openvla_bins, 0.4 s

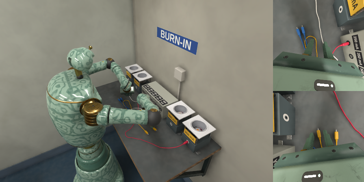R 127 247 1195, 38 90 20, -75 43 -50, 32. L -71 32 1434, 4 38 93, 100 -7 -2, 32. Base. Camera 960, -5 -81 -59

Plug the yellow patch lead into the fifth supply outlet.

128 128 128 128 128 128 73 91 122 161 121 82 94 73 128 128 128
